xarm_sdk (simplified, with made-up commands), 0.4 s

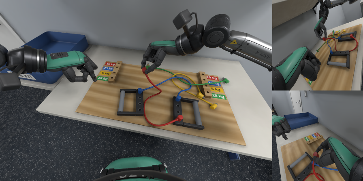R 442 -64 177, -17 50 -85, 93 36 3, 6, tips 15 32 124, 16 61 125, 7 45 63, -10 42 56, -22 41 51. L 408 127 166, 11 -33 -94, -52 78 -34, 0, tips 21 -44 80, 18 -47 124, 6 -44 74, -10 -40 67, -23 -39 60. Base. Camera 135 -6 437, 61 -5 -79, -7 -100 1
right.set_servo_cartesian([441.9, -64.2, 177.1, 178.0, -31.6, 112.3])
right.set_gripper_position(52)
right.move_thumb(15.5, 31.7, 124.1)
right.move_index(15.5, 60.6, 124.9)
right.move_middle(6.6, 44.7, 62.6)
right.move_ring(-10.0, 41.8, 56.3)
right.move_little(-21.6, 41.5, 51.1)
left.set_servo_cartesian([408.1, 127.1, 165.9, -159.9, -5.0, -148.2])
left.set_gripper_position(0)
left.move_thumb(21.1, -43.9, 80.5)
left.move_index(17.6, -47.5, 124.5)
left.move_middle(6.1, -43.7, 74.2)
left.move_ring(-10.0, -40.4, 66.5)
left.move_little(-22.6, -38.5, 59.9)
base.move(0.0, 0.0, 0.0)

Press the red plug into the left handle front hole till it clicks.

right.set_servo_cartesian([351.3, -62.4, 151.9, 177.3, -53.4, 113.8])
right.set_gripper_position(0)
right.move_thumb(16.2, 41.7, 121.2)
right.move_index(17.7, 50.9, 122.0)
right.move_ring(-10.4, 41.4, 56.7)
right.move_little(-21.2, 41.5, 51.0)
left.set_servo_cartesian([368.9, 26.4, 161.3, -159.7, -5.1, -168.4])
left.move_thumb(21.6, -43.8, 81.0)
left.move_index(17.4, -48.1, 124.3)
left.move_middle(6.1, -43.7, 74.1)
left.move_ring(-10.0, -39.7, 66.8)
left.move_little(-22.6, -38.6, 59.8)
base.move(0.1, 0.0, 0.0)
